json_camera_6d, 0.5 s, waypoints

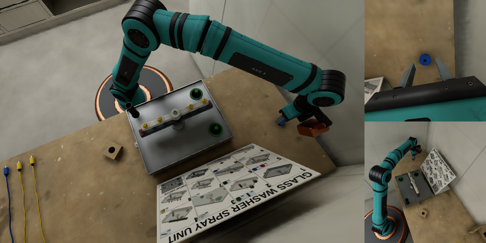R 415 -12 695, 5 36 93, 92 -39 10, 53. Camera 712, -6 -36 -93
{"arm": {"position": [0.415, -0.012, 0.695], "rotation": [-0.396, -0.850, 0.348, 0.917, -0.388, 0.097], "gripper": 0.053}}

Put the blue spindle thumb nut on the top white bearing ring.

{"arm": {"position": [0.416, -0.001, 0.723], "rotation": [-0.395, -0.850, 0.349, 0.917, -0.387, 0.096], "gripper": 0.053}}
